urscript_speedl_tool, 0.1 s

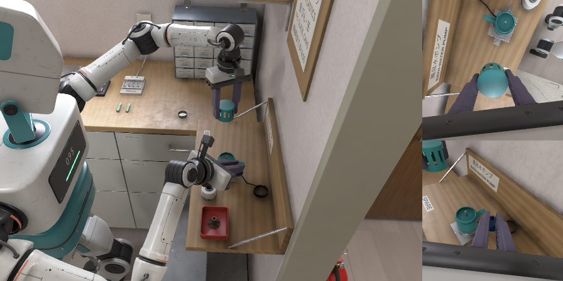R 99 751 675, 59 55 59, 71 0 -71, 13. L 66 694 864, 0 100 0, -90 0 -44, 57. Base. Camera 860, 2 69 72, 100 -3 0

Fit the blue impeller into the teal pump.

speedl(in_tool([0.101, -0.161, 0.021, 0.18, 0.01, -0.12]), a=5) # right
rq_move(255) # right
speedl(in_tool([0.000, 0.000, 0.000, 0.00, 0.00, 0.00]), a=5) # left
rq_move(161) # left
set_base([0.000, 0.000, 0.00])
